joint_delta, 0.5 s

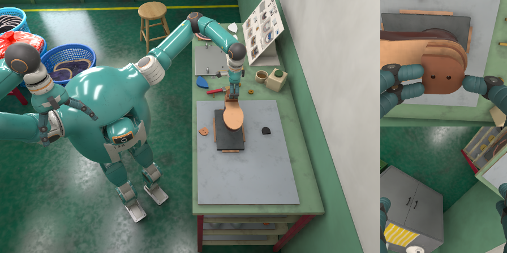R joints -13 147 84 86 -39 115 150, 256 -178 572, 20 1 -98, 0 100 1, 126, tips 0 -75 146, 12 74 147, -12 74 147. L joints 115 126 -100 116 -76 93 151, 271 514 244, 2 0 -100, -76 65 -2, 41, tips 0 29 130, 12 -29 131, -12 -29 131. Torso joints 482. Base. Camera 851 -198 1225, -46 36 -81, 64 77 -2

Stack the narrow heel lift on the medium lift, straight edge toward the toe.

L490501489507493479500485t500488494i500511496m500510497 B500500500
